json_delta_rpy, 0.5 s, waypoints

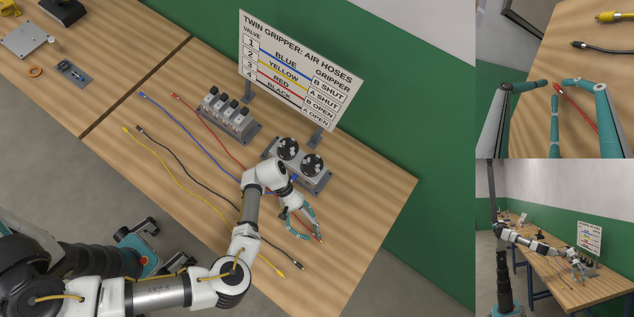R 619 -558 922, -6 -79 -62, 6 61 -79, 34, tips 0 -24 199, 20 12 199, -20 11 200. Camera 319 -464 1998, 29 25 -92, 67 -74 1

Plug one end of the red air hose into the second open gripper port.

{"arm": {"position": {"x": 8.1, "y": -17.0, "z": -32.0}, "rotation": {"roll": 0.0, "pitch": 0.0, "yaw": 0.1}, "grip": 0.12, "thumb": {"thumb_x": 0.0, "thumb_y": 6.5, "thumb_z": -0.9}, "index": {"index_x": -8.9, "index_y": -5.3, "index_z": -2.1}, "middle": {"middle_x": 8.4, "middle_y": -4.3, "middle_z": -2.1}}}
